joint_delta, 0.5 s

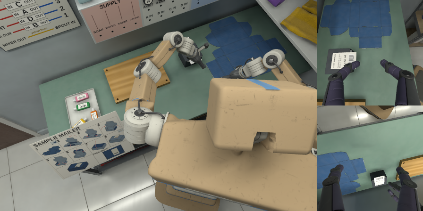R joints 64 5 -59 67 -80 -34 20, 473 -33 194, 20 30 -93, -43 88 19, 126, tips 0 -74 146, 0 74 147. L joints 60 15 -47 55 -67 -28 140, 560 122 189, 32 -39 -86, -79 -61 -2, 50, tips 0 33 147, 0 -33 146. Torso joints 602. Base. Camera -130 149 1173, 35 13 -93, 25 -97 -4

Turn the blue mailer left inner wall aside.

R500500500502499499502500t500500500i500500500 L499500500503500499502501t500501500i500500500 B561423487
